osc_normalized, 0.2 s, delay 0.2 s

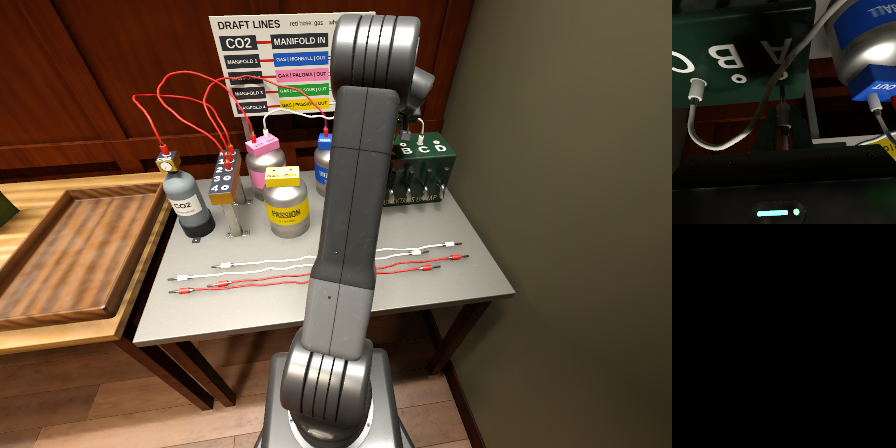R 760 -207 268, 63 6 -77, -10 100 0, 15. Base. Head -2 45. Camera -87 -4 697, 71 -3 -71, -4 -100 0

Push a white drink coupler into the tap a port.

[0.020, -0.004, -0.053, 0.000, 0.000, 0.000, 1.00, 0.000, 0.000, 0.000, 0.000, 0.000]
